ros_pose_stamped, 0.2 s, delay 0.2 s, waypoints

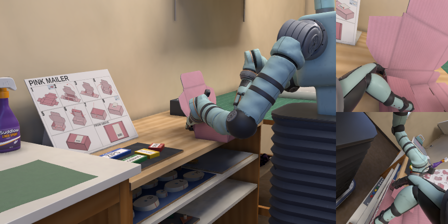R 328 -26 876, -1 -13 -99, 12 98 -13, 81, tips 13 -6 105, 18 87 105, 4 89 105. L 471 54 812, -12 -87 -47, -95 -4 32, 76, tips 21 6 104, 17 -82 105, 4 -82 105. Base. Camera -341 1596 1196, 52 -83 -19, -85 -53 0
right_pose: {position: {x: 0.3277, y: -0.0260, z: 0.8764}, orientation: {x: 0.061, y: 0.996, z: -0.063, w: 0.000}}
right_gripper: {position: 0.0806}
right_thumb: {thumb_x: 0.0126, thumb_y: -0.0061, thumb_z: 0.1045}
right_index: {index_x: 0.0178, index_y: 0.0867, index_z: 0.1049}
right_middle: {middle_x: 0.0037, middle_y: 0.0893, middle_z: 0.1049}
left_pose: {position: {x: 0.4712, y: 0.0542, z: 0.8119}, orientation: {x: 0.672, y: -0.533, z: 0.261, w: 0.444}}
left_gripper: {position: 0.0758}
left_thumb: {thumb_x: 0.0215, thumb_y: 0.0062, thumb_z: 0.1040}
left_index: {index_x: 0.0175, index_y: -0.0821, index_z: 0.1046}
left_middle: {middle_x: 0.0035, middle_y: -0.0823, middle_z: 0.1052}
base: {forward: 0.0000, left: 0.0000, turn_left: 0.000}

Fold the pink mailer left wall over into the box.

right_pose: {position: {x: 0.2958, y: -0.0059, z: 0.8342}, orientation: {x: 0.036, y: 0.999, z: -0.005, w: 0.001}}
right_thumb: {thumb_x: 0.0126, thumb_y: -0.0096, thumb_z: 0.1028}
right_index: {index_x: 0.0179, index_y: 0.0891, index_z: 0.1046}
right_middle: {middle_x: 0.0037, middle_y: 0.0893, middle_z: 0.1059}
left_pose: {position: {x: 0.4704, y: 0.0560, z: 0.8036}, orientation: {x: 0.670, y: -0.540, z: 0.263, w: 0.437}}
left_gripper: {position: 0.0614}
left_thumb: {thumb_x: -0.0096, thumb_y: -0.0039, thumb_z: 0.1008}
left_index: {index_x: 0.0178, index_y: -0.0821, index_z: 0.1046}
left_middle: {middle_x: 0.0036, middle_y: -0.0817, middle_z: 0.1051}
base: {forward: -0.0006, left: 0.0000, turn_left: 0.000}
